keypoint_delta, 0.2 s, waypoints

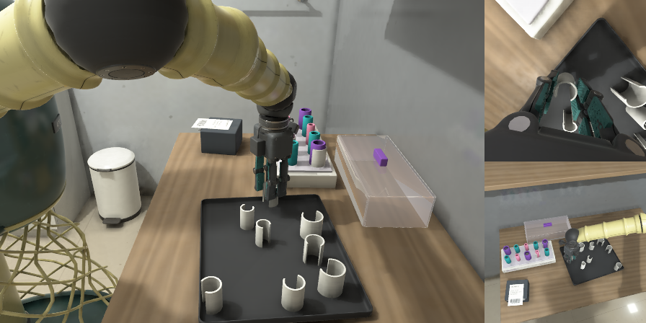R 67 461 753, 0 100 0, 49 0 -87, 35. Base. Camera 526, 0 47 88, 100 0 0

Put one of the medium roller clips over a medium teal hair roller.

R500420520506500490494500510 B500500500
